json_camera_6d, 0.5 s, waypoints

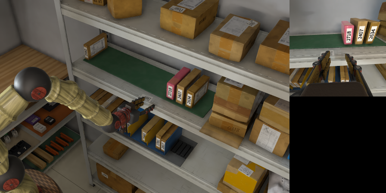R 8 40 1563, 54 -26 80, 81 39 -43, 51. Base. Camera 1483, 0 -75 -67
{"arm": {"position": [0.008, 0.040, 1.563], "rotation": [0.203, -0.884, -0.421, 0.814, 0.391, -0.430], "gripper": 0.051}, "base": [0.000, 0.000, 0.000]}

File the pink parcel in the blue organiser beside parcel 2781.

{"arm": {"position": [0.086, -0.011, 1.549], "rotation": [0.205, -0.882, -0.423, 0.809, 0.396, -0.435], "gripper": 0.051}, "base": [0.000, 0.000, 0.000]}
